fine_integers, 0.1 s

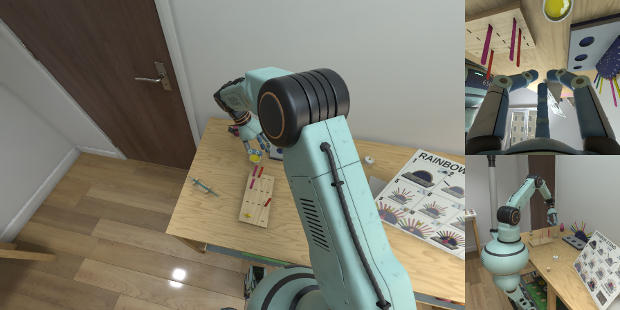R 466 194 160, -13 -57 -81, 73 -61 31, 16, tips 0 -16 147, 14 8 147, -14 8 146. Base. Head 12 57. Camera 37 225 756, 53 11 -84, 21 -98 0
46606,19373,15998,23944,9934,-4883,1596,0,-1620,14673,1377,827,14665,-1358,784,14634,0,0,0,2111,9946

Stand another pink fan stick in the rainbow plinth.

44156,20140,15355,24217,9388,-5294,1605,0,-1655,14621,1374,815,14669,-1415,822,14644,-3,9,0,2086,9926
